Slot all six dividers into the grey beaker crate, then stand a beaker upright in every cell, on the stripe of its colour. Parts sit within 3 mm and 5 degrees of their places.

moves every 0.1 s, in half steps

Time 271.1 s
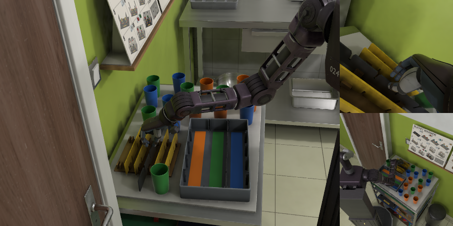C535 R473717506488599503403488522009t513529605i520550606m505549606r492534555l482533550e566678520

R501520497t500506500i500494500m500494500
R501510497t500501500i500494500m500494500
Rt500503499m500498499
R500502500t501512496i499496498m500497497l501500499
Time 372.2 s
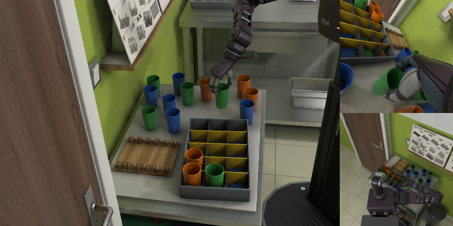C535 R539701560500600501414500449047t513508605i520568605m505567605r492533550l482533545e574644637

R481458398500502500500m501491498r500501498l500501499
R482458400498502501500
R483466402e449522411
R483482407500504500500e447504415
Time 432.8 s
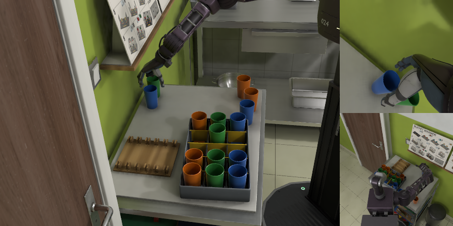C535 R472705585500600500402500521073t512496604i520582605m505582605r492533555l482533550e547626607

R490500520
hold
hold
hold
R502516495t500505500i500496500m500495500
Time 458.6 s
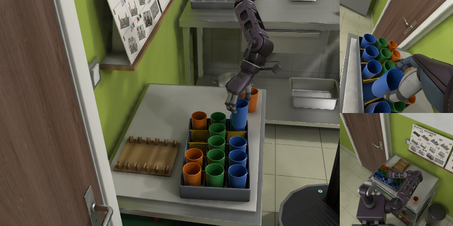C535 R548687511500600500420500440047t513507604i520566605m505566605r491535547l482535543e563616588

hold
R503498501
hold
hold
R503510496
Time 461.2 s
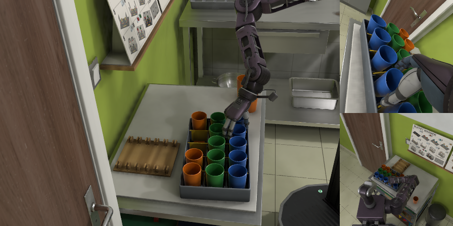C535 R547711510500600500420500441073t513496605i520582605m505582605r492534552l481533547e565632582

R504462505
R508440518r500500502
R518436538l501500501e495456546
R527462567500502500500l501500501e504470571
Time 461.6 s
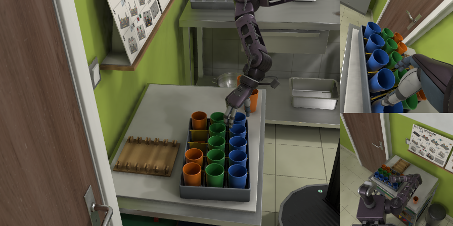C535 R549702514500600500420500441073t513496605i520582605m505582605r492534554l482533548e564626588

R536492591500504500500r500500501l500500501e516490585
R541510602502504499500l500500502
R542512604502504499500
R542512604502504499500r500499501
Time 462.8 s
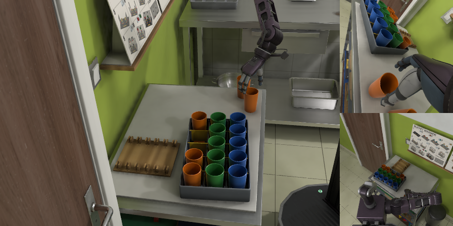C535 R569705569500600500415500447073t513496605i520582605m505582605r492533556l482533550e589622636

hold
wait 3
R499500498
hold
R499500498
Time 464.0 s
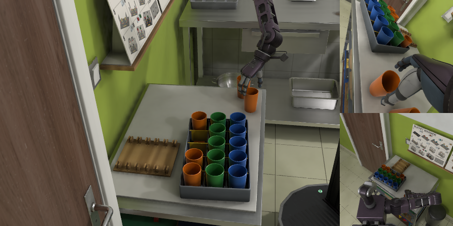C535 R569709569500600500415500447070t513498605i520580605m505580605r492533556l482533550e589623635

R499530498t500504500i500495500m500495500
R502516499t500504500i500495500m500495500
Rt500504500i500495500m500495500
Rt500504500i500495500m500495500
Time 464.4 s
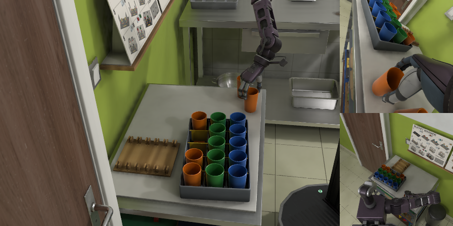C535 R569713569500600500415500447058t513503605i520574605m505574605r492533556l482533550e588625633

Rt500504500i500495500m500495500
Ri500495500m500495500
Rt500504500i500495500m500495500
Rm500496500
Ri500499500m500499500r500500499
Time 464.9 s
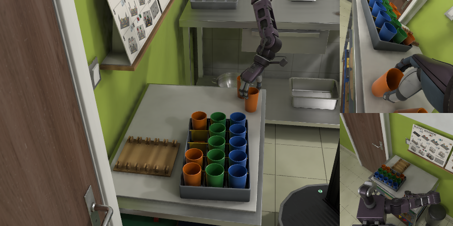C535 R569713569500600500415500447049t513506605i520568605m505568605r492533556l482533550e588625633

Rt500510499i500496499m500497499r500500498l500500498
Rt501516498i499494499m500494498r500500497l501500498
R501494497t501515499
R501478497t501516498i499491499m500491498r500500498l501500498
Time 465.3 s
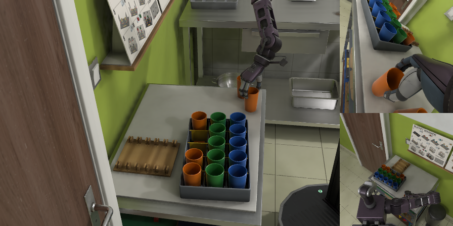C535 R569712569500600500415500447047t513508604i519568605m505568605r492533553l482533548e588625634

R497454495r500500498
R493426490r500500498l500500498
R486406480r500500498l500500498
R473404462e495462503
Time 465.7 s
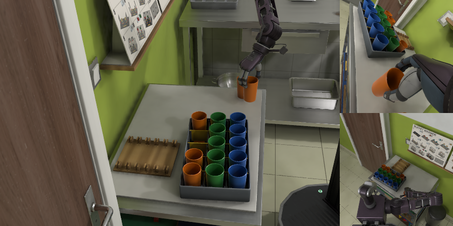C535 R567697567500600500415499447047t513508604i520567605m505568605r492533551l482533546e591620637

R458418444499502498500r500500498l500501498
R441438426
R434462416502502499500
R430478411r500501498l500501498
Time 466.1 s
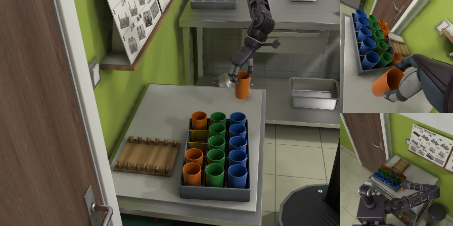C535 R555686552501600500415501448047t513508604i520567605m505568605r492533549l482534544e581615629

R429488410501502502500
R430492411e443490412
R431494409
R429494410500502500500r500501500
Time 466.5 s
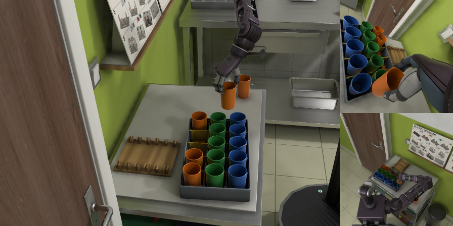C535 R540685534500600500414501448047t513508604i520567605m505568605r492534548l482535543e569614610

R432494411500504500500
R430494411
R430494411499502503500e477500400
R430494411499502503500t500516499r499501499
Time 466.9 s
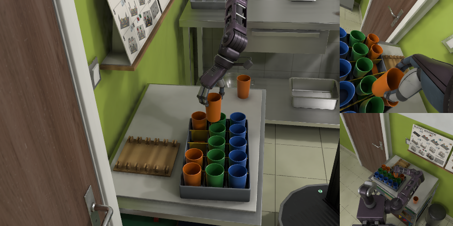C535 R526684516501600500413501450047t513508604i520567605m505568605r492535548l482535543e563614591

R432494412
R433498414
R441504426499502503500
R463516453
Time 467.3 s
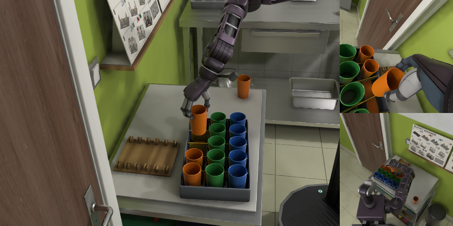C535 R513684500501600500413500451047t513508605i520567605m505567605r491536547l482535543e563616570

R484522479
R496516497
hold
R503500501
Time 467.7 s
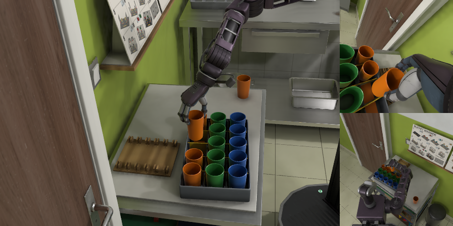C535 R511687499500600500413500451047t512508605i520567605m505567605r491536547l482535543e564619566

hold
hold
hold
hold
R505498502
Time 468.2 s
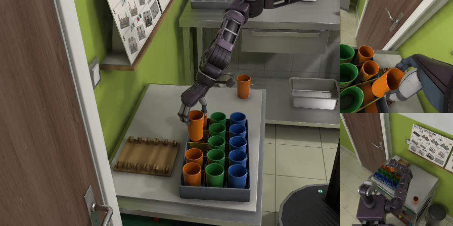C535 R511687499500600500413500451047t512508605i520567605m505567605r491536547l482535543e564620566

hold
hold
hold
R501512497
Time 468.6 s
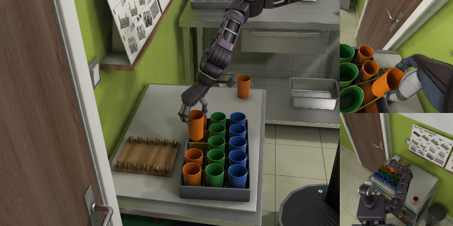C535 R512687499500600500413500451047t512508605i520567605m505567605r491536547l482535543e563619566

R502532495502500499500
R502564495e511536473
R502586495
R501590497
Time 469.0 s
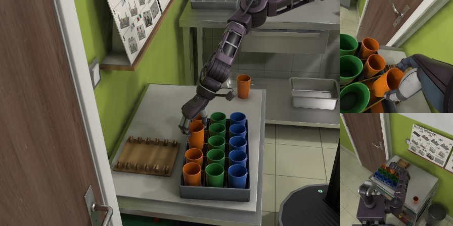C535 R511701498501600501413501451047t512508605i520567605m505567605r491536547l482535543e566626561

R504578498
R504556498
R504536498
R502516499t502516498m499492499
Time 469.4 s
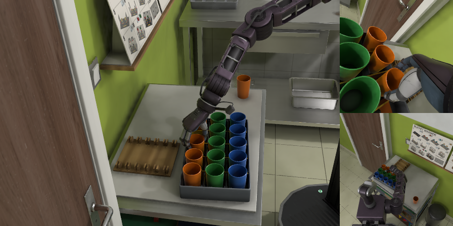C535 R511711498500600500413501451047t512508605i520567605m505567605r491536547l482535543e570636556

hold
hold
hold
Rt500508500i500496500m500496500
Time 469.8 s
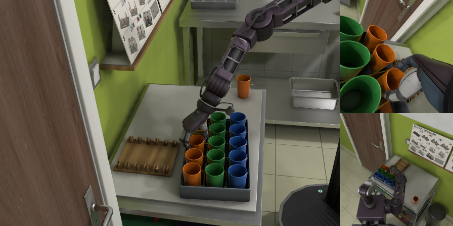C535 R511712498500600501413501451047t514508604i519567605m505567605r491536547l482535543e570637555

Rt499500500i501500500m501500500
Rt500498500i500502500m500502500
Rt500496500i500504500m500504500
Rt500490500i499512500m500512500r500500501l500500501
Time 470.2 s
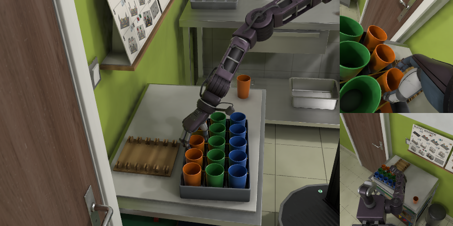C535 R511712498500600501413500451053t513504605i520570605m505570606r491536547l482535543e570636555

Rt500489500i500513500m500513500r501497503l500499504
Rt499493500r500499505
Rt499499500r500499503
R504490500r500500502l501499503
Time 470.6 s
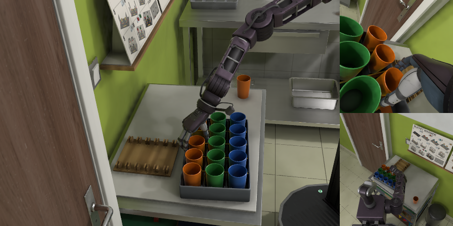C535 R511712498500600501413500451074t513495605i520582605m505582606r491534551l481534546e570636555

R504476500t500501500r500500502l501499503
R510456513
R522438532r500500502e467436571
R535440561r500500502l500500501e466434598
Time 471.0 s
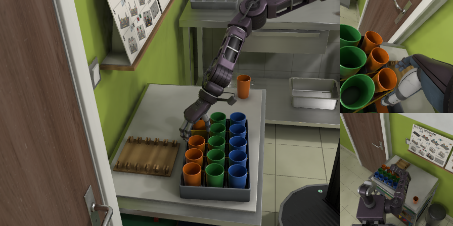C535 R514702502500600500413500451073t513497605i520582605m505582605r492534553l482533549e566629563

R550464583499498498500
R558488595r500500502
R560498600
R562502599502498499500
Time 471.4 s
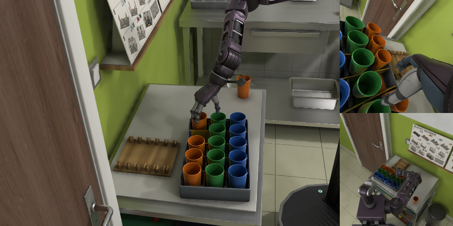C535 R524699521500600500413500451073t513496605i520582605m505582605r492534555l482533550e563623586

R562504599
R562504599500498500500e528490606
R559502598
R559502598
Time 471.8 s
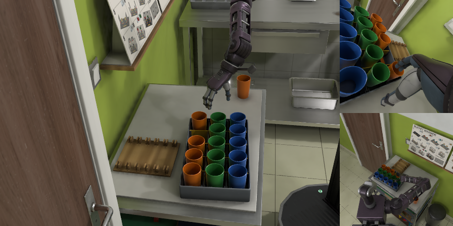C535 R534700538499600500414499450073t513496605i520582605m505582605r492534556l482533550e569622607

R560504600501498497500
R559504598
R558502596502498499500
R558502596
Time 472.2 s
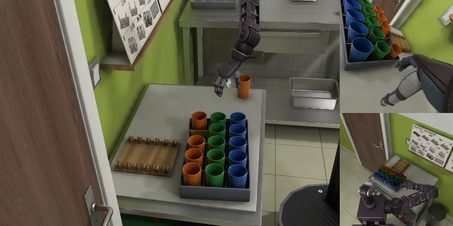C535 R546700559500600500414500449073t513496605i520582605m505582605r492534556l482533550e580621626

R559502598500498500500
R559502598
R557502597
R556504595502498499500
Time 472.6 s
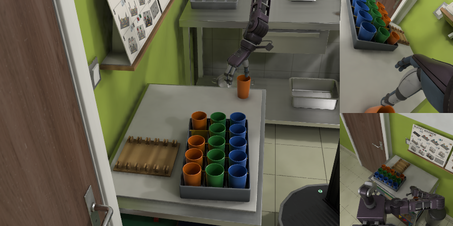C535 R559701581500600500415500448073t513496605i520582605m505582605r492534556l482533550e597617642

R554506592
R545512572
R527522543
R510524517
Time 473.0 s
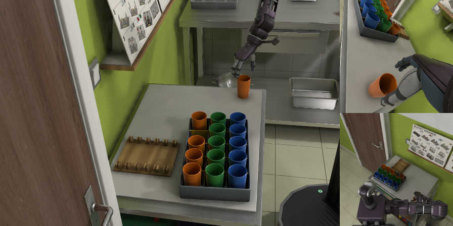C535 R566704594500600500415500447073t513496605i520582605m505582605r492534556l482533550e609613649

R501516502499498498500
hold
R501500497500500500500
hold
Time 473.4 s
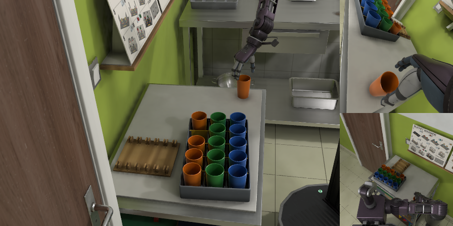C535 R566705595500600500415500447073t513496605i520582605m505582605r492534556l482533550e608614649

hold
hold
hold
R496500497
R496500497
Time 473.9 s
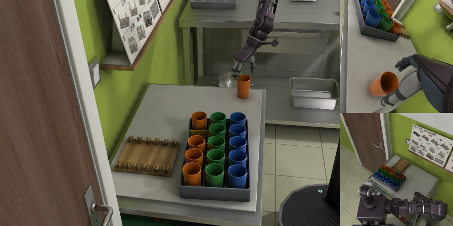C535 R566705594500600500415500447073t513496605i520582605m505582605r492534556l482533550e608614649

hold
hold
R499518498t500504500i500494500m500496500
R498536496
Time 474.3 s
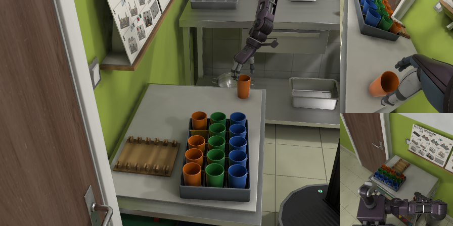C535 R566708595500600500415500447069t513498605i520579605m505581605r492534556l482533550e607614648

R498540496t500504500i500494500m500496500
R499530498t500504500i500494500m500495500
R501516497t500504500i500494500m500495500
Rt500504500i500494500m500495500
